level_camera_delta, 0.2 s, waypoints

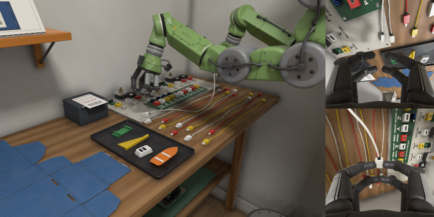R 247 302 1044, -24 96 16, -72 -29 63, 11, tips 18 -14 130, 18 13 130, -18 6 129, -18 -6 129. L -76 319 833, -31 93 -18, 51 0 -86, 20, tips 18 19 135, 18 -18 135, -18 -13 134, -18 13 134. Base. Camera 416, 1 41 91, 100 -1 0

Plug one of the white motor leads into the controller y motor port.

R500500500500500500489t500503499i500495498m500497498r500503498 L500500500500500500502t500501501i500499502m500502501r500498501
